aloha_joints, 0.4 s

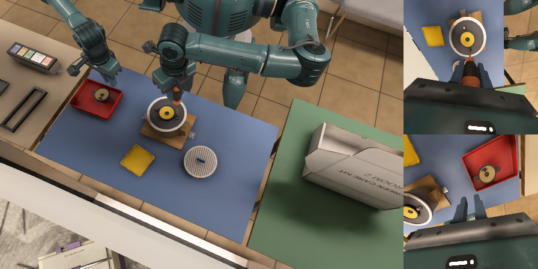R joints 83 85 -83 135 -90 91 72, 304 -322 157, 0 0 -100, -38 -92 0, 17. L joints 105 2 -88 93 -76 91 -40, 366 -81 251, 2 -2 -100, -75 66 -3, 29. Torso joints 388. Base. Camera 754 24 903, -39 -1 -92, -16 99 5
[1.837, 0.043, -1.538, 1.630, -1.323, 1.583, -0.692, 0.26, 1.457, 1.492, -1.444, 2.356, -1.566, 1.590, 1.258, 0.15, 0.388, 0.000, 0.000, 0.000]

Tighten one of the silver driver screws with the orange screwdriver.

[1.855, 0.038, -1.521, 1.611, -1.305, 1.604, -0.687, 0.00, 1.457, 1.493, -1.444, 2.357, -1.567, 1.590, 1.258, 0.15, 0.388, 0.000, 0.000, 0.000]
